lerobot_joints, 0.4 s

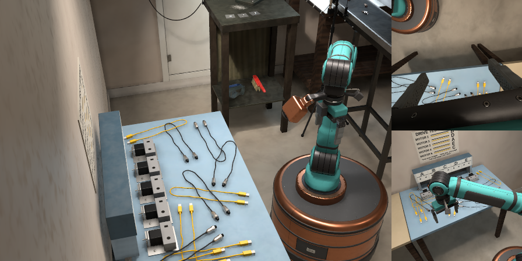R joints -53 0 73 0 107 53, 399 441 364, 0 0 -100, 0 100 0, 110. Base. Camera 1168 1479 1283, -23 -77 -59, -95 31 -4
{"j1.pos": -52.5, "j2.pos": -0.1, "j3.pos": 72.9, "j4.pos": 0.0, "j5.pos": 107.2, "j6.pos": 52.5, "grip.pos": 100, "forward.pos": 0.0, "left.pos": 0.0, "turn_left.pos": 0.0}

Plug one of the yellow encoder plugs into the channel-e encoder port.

{"j1.pos": -52.6, "j2.pos": -0.3, "j3.pos": 72.9, "j4.pos": 0.0, "j5.pos": 107.3, "j6.pos": 52.6, "grip.pos": 100, "forward.pos": 67.9, "left.pos": 74.9, "turn_left.pos": -0.1}
